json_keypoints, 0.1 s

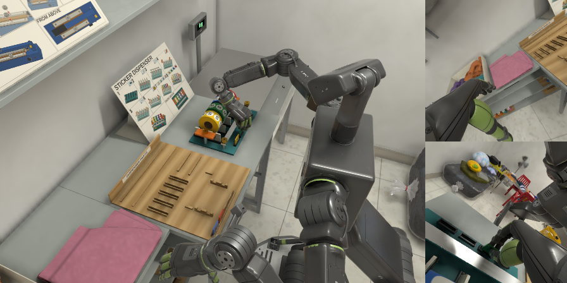R 373 -324 840, -3 1 -100, -100 9 3, 1, tips 15 37 124, 24 53 125, 6 53 125, -10 41 60, -22 41 55. L 311 439 1020, -1 0 -100, -100 0 1, 96, tips 15 12 123, 21 -106 124, 4 -106 125, -13 -107 122, -28 -104 102. Base. Camera 147 783 1792, 23 -70 -68, -95 -31 0
{"right": {"points": [376.9, -325.6, 959.6, 383.1, -325.3, 839.3, 362.6, -323.4, 840.0], "thumb": [14.6, 37.5, 124.0], "index": [23.6, 53.1, 125.4], "middle": [5.8, 53.1, 125.5], "ring": [-10.3, 41.3, 60.0], "little": [-21.7, 40.5, 54.6]}, "left": {"points": [312.1, 439.8, 1139.9, 252.8, 439.5, 1020.5, 368.8, 439.4, 1019.3], "thumb": [15.1, 12.0, 123.1], "index": [21.1, -105.7, 124.2], "middle": [4.0, -106.2, 125.3], "ring": [-12.6, -106.9, 121.5], "little": [-28.2, -104.4, 102.2]}, "base": [0.0, 0.0, 0.000]}

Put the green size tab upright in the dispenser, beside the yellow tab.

{"right": {"points": [377.0, -325.6, 951.7, 382.9, -325.3, 831.5, 363.0, -323.5, 832.2], "thumb": [14.3, 42.5, 122.3], "index": [23.0, 50.6, 124.5], "middle": [6.4, 51.4, 124.3], "ring": [-10.5, 41.5, 59.7], "little": [-21.4, 40.5, 54.6]}, "left": {"points": [311.7, 439.6, 1140.0, 252.5, 439.4, 1020.6, 368.5, 439.4, 1019.4]}, "base": [0.2, -0.1, 0.000]}
